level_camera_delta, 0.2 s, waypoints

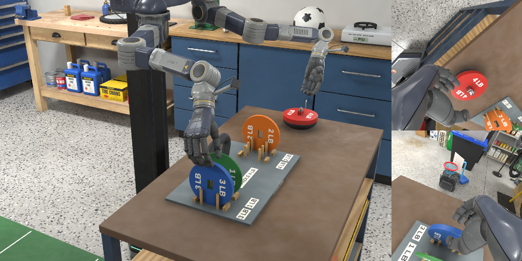R 39 569 1066, 30 94 -17, -49 0 -87, 35, tips 15 22 124, 21 72 126, 4 71 126, -13 72 122, -28 74 109. L 458 591 1720, -50 24 -83, -15 -97 -19, 51, tips 15 -14 124, 21 -80 125, 4 -80 125, -12 -81 121, -27 -83 109. Base. Camera 729, -1 41 91, 100 2 0

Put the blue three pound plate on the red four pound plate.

R501526499500500500491t500504500i500495500m500494500r500495500l500495500 L500500500500500500501t500500500i500500500m500499500r500500500l500500500 B500500500
